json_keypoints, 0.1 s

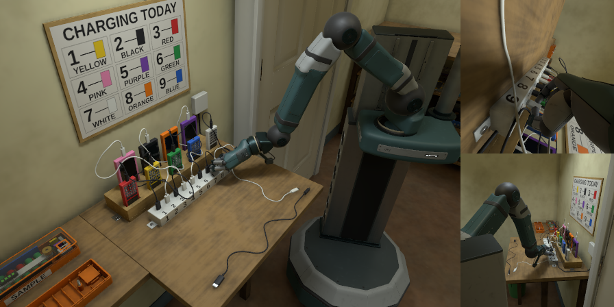R 275 -584 54, -26 -86 -43, 95 -30 2, 4, tips 17 33 107, 18 58 109, 6 45 64. Base. Camera 1150 -323 749, -79 -18 -59, -23 97 0
{"arm": {"points": [306.7, -480.2, 105.4, 264.2, -580.3, 53.3, 286.7, -587.3, 53.9], "thumb": [17.3, 33.0, 106.8], "index": [18.1, 58.3, 109.2], "middle": [6.4, 45.0, 63.8]}, "base": [0.0, 0.0, 0.000]}

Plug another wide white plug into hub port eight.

{"arm": {"points": [305.9, -479.8, 93.8, 264.6, -580.0, 41.3, 283.7, -586.0, 41.7], "thumb": [20.5, 53.9, 93.8], "index": [23.3, 37.3, 94.2], "middle": [6.4, 45.0, 62.9]}, "base": [-0.2, 0.0, 0.000]}
